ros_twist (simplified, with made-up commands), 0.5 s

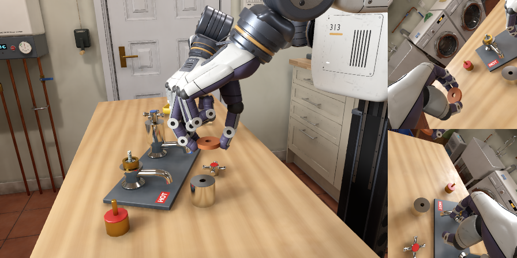R 622 -25 152, -1 0 -100, 95 31 -1, 19, tips 15 23 124, 15 70 126, 7 44 74, -10 40 66, -21 40 59. L 716 187 202, 0 0 -100, -77 64 0, 27, tips 15 -25 124, 24 -66 125, 6 -67 126, -10 -43 57, -22 -42 51. Base. Camera 930 524 368, -46 -81 -35, -86 51 -4

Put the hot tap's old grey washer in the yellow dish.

right_twist: {linear: {x: 0.222, y: -0.083, z: -0.057}, angular: {x: 0.00, y: 0.00, z: -0.16}}
right_gripper: {position: 0.016}
right_thumb: {thumb_x: 0.000, thumb_y: -0.001, thumb_z: 0.000}
right_index: {index_x: 0.000, index_y: 0.001, index_z: 0.000}
right_middle: {middle_x: -0.002, middle_y: 0.000, middle_z: 0.000}
right_ring: {ring_x: 0.000, ring_y: 0.000, ring_z: 0.002}
right_little: {little_x: 0.001, little_y: -0.002, little_z: 0.001}
left_twist: {linear: {x: 0.000, y: 0.000, z: 0.000}, angular: {x: 0.00, y: 0.00, z: 0.00}}
left_gripper: {position: 0.012}
left_thumb: {thumb_x: 0.000, thumb_y: 0.000, thumb_z: 0.000}
left_index: {index_x: 0.000, index_y: 0.000, index_z: 0.000}
left_middle: {middle_x: 0.000, middle_y: 0.000, middle_z: 0.000}
left_ring: {ring_x: 0.000, ring_y: 0.000, ring_z: 0.000}
left_little: {little_x: 0.000, little_y: 0.000, little_z: 0.000}
cmd_vel: {linear: {x: 0.000, y: 0.000}, angular: {z: 0.000}}
